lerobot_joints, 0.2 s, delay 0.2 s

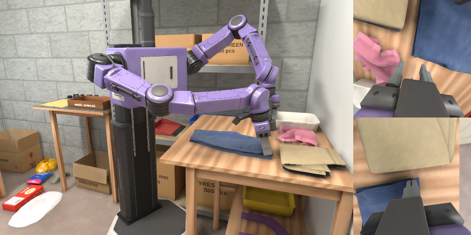R joints 67 -12 111 49 -101 -95 54, 582 135 24, 22 13 -97, 52 -85 0, 2. L joints 141 36 18 110 -46 -56 -5, 493 288 81, 7 4 -100, -85 -52 -9, 44. Torso joints 707. Base. Camera 975 -654 393, -72 64 -28, 66 75 -1
{"right_j1.pos": 67.0, "right_j2.pos": -12.0, "right_j3.pos": 110.6, "right_j4.pos": 49.5, "right_j5.pos": -101.3, "right_j6.pos": -95.3, "right_j7.pos": 54.2, "right_grip.pos": 2, "left_j1.pos": 141.0, "left_j2.pos": 36.3, "left_j3.pos": 18.1, "left_j4.pos": 109.6, "left_j5.pos": -46.4, "left_j6.pos": -56.4, "left_j7.pos": -5.3, "left_grip.pos": 47, "t1.pos": 706.9, "forward.pos": 0.0, "left.pos": 0.0, "turn_left.pos": 0.0}

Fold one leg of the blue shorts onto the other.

{"right_j1.pos": 66.0, "right_j2.pos": -9.8, "right_j3.pos": 111.6, "right_j4.pos": 52.4, "right_j5.pos": -101.4, "right_j6.pos": -96.6, "right_j7.pos": 54.6, "right_grip.pos": 0, "left_j1.pos": 140.9, "left_j2.pos": 36.3, "left_j3.pos": 18.1, "left_j4.pos": 109.6, "left_j5.pos": -46.4, "left_j6.pos": -56.3, "left_j7.pos": -5.3, "left_grip.pos": 47, "t1.pos": 707.4, "forward.pos": 0.0, "left.pos": 0.0, "turn_left.pos": 0.0}
